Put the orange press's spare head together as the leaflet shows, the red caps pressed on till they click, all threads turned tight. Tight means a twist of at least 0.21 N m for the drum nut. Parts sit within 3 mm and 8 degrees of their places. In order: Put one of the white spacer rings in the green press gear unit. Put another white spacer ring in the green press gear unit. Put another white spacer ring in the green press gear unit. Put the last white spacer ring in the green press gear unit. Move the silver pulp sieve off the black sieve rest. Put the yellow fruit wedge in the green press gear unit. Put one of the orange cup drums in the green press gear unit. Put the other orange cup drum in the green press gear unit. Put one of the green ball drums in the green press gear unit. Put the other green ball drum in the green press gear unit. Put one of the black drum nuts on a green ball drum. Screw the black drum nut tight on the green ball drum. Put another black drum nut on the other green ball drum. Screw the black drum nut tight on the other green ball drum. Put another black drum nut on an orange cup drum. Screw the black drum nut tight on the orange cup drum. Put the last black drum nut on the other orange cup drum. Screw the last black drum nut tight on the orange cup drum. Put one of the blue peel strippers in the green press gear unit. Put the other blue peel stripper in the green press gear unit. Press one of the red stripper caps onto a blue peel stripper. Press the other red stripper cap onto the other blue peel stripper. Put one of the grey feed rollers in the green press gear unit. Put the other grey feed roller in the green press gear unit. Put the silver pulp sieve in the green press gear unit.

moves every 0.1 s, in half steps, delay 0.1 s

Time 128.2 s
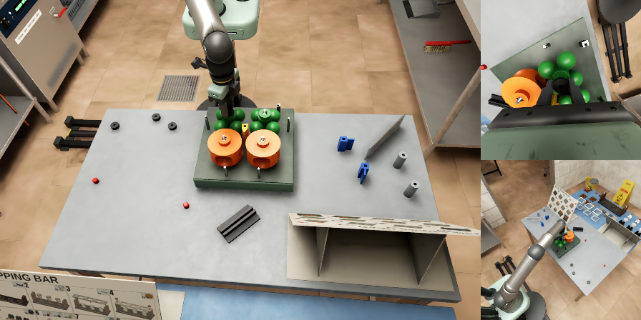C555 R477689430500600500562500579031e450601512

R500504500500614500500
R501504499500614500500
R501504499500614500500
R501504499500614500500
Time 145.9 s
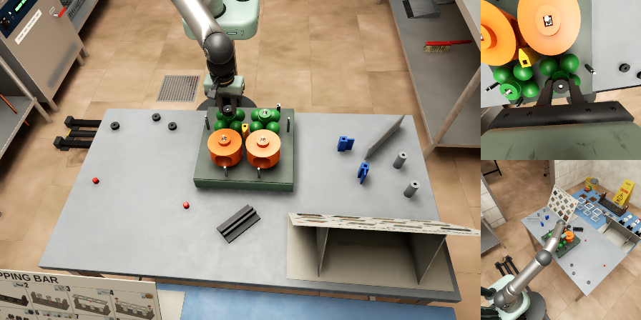C555 R477689430500600500403500524030e437608508

R500500500500614500500
R500500500500616500500
R501500499500616500500
R501500499500616500500
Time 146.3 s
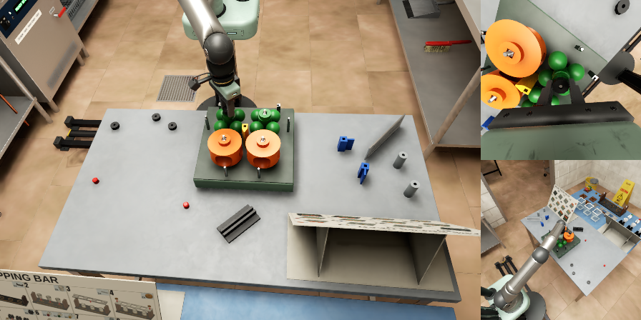C555 R477689430500600500466500594030e443604510

R501500499500616500500
R501500499500616500500
R501500499500616500500
R501500499500616500500e521492504
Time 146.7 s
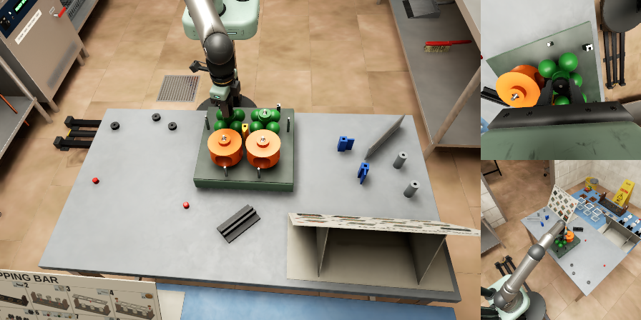C555 R477689430500600500552500585030e450602512

R501500499500616500500
R501500499500614500500
R501500499500616500500
R501500499500616500500
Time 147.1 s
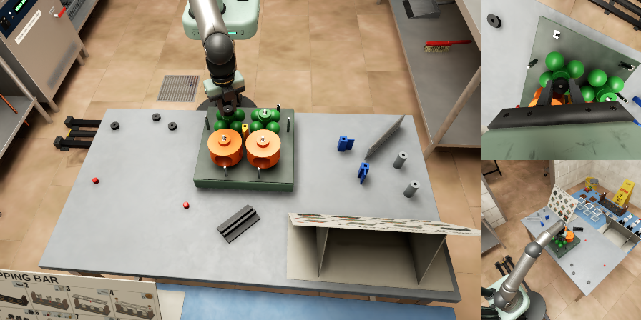C555 R477690430500600500597500525030e453600512

R501500499500616500500
R501500499500616500500
R501500499500616500500
R500500500500616500500
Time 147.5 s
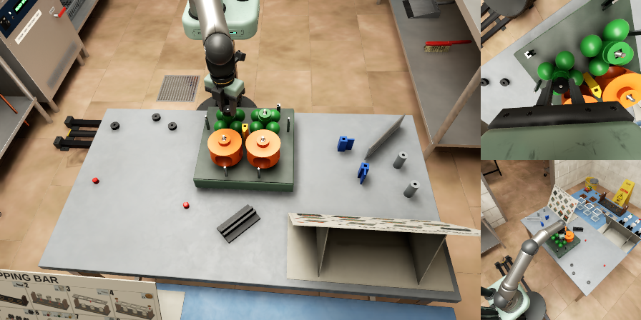C555 R477690430500600500580500440030e460600513

R500500500500616500500
R500500500500616500500
R500500500500616500500
R500500500500610500500
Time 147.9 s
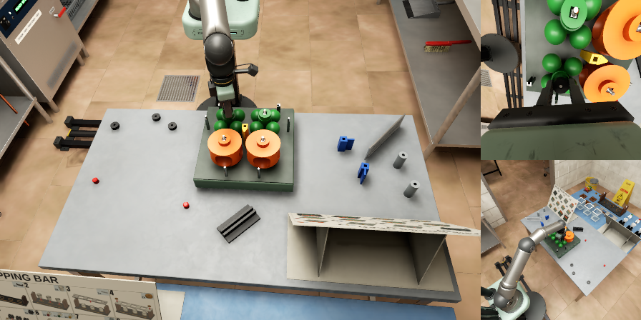C555 R477690430500600500504500400029e466600515

R500500500500582500500
R500500500500552500500
R500500500500528500500
hold
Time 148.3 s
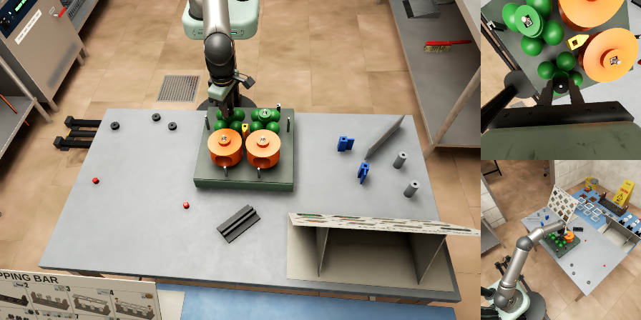C555 R477690430500600500454500411029e471600515

hold
R500500500500504500521
hold
hold
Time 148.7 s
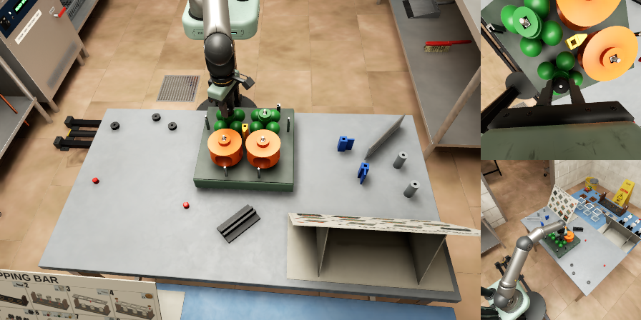C555 R477690430501600500453500412046e471600515

hold
hold
hold
R494472500
R483450503500496500500
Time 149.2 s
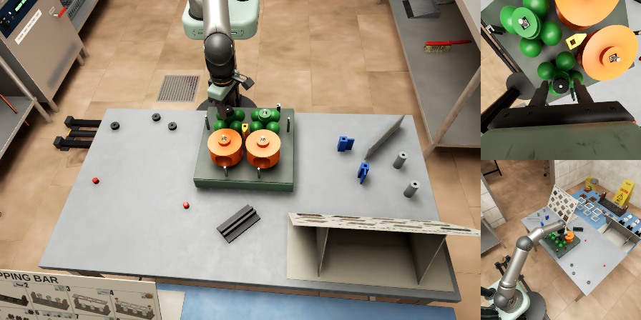C555 R477689430500600500452500412050e471599516

R444468512499480501500
R404502518501462501500
R386526520500456500500
R384536521500456500500
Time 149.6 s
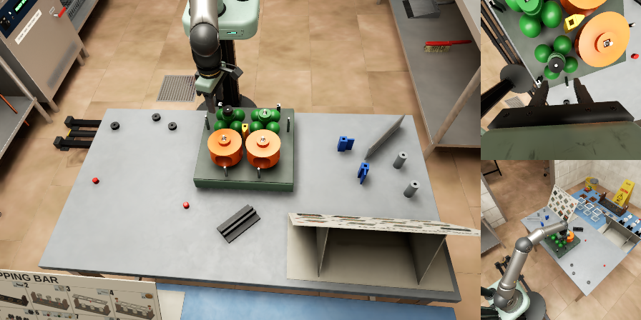C555 R465684433500600500466500406050e465595518

R384540524500456500500e429494498
R384542521500456500500
R383542523500456500500
R386542523501456501500
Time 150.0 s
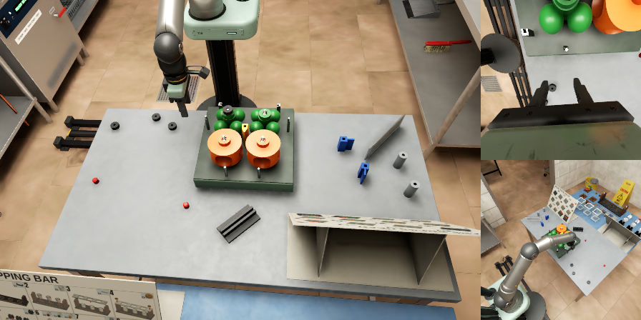C555 R439693438500600500499500400050e450593518

R384542521500456500500
R384540521500456500500
R383542523500456500500
R384542521500456500500
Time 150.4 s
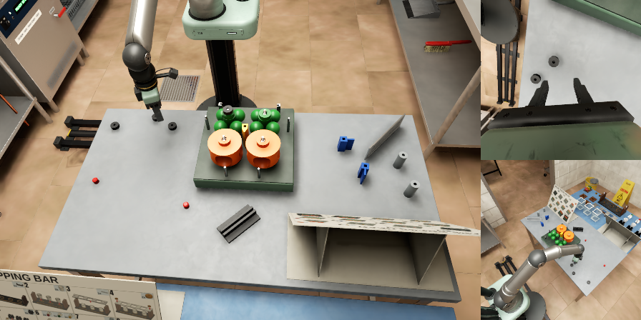C555 R411703444500600500536500407050e431597517

R386542523500456500500
R386540523500458500500
R386540523500458500500
R390540521499458501500
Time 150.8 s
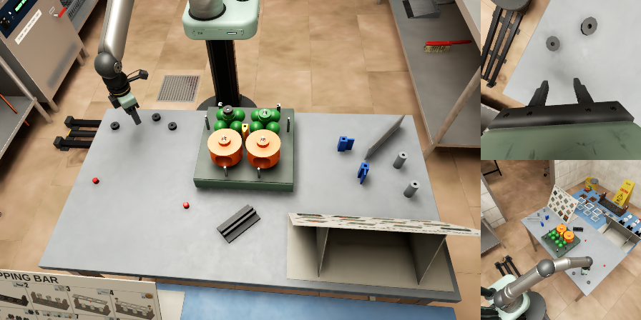C555 R385712449500600500565500424050e414605518

R411532517499466501500
R438522512500476500500
R466512506500486500500
R487504502
